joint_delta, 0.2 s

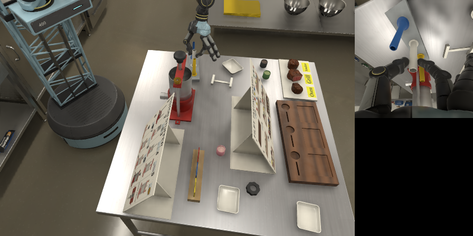R joints -44 63 -5 66 -15 60 33, 727 463 116, 9 -33 -94, 96 28 0, 19, tips 0 -24 176, 30 124 157, 0 18 178, -30 125 157. Torso joints 566. Base. Camera 1443 -374 1024, -42 41 -81, 72 70 -2

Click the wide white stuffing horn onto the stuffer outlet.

R500498500500500501500481t500522490i500493506m500466481r500493506 B500500500
